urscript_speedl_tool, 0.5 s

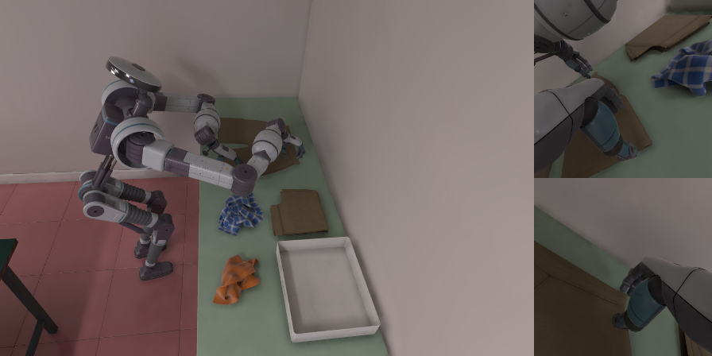R 226 1314 1594, 0 100 0, 99 0 13, 52, tips 21 21 153, 30 94 155, 6 94 154. L -135 1311 1435, -1 100 -1, -99 -1 -12, 84, tips 21 -5 153, 30 -109 155, 6 -109 155. Base. Camera 1371, 4 69 73, 100 -6 0

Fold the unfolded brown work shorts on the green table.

speedl(in_tool([-0.001, 0.004, 0.027, -0.01, -0.01, 0.00]), a=5) # right
rq_move(143) # right
set_thumb([0.000, 0.000, 0.000]) # right
set_index([0.000, 0.000, 0.000]) # right
set_middle([0.000, 0.000, 0.000]) # right
speedl(in_tool([0.004, 0.001, 0.041, 0.00, 0.00, 0.00]), a=5) # left
rq_move(113) # left
set_thumb([0.000, -0.017, 0.000]) # left
set_index([0.000, 0.014, 0.000]) # left
set_middle([0.000, 0.016, 0.000]) # left
set_base([0.000, 0.000, 0.000])
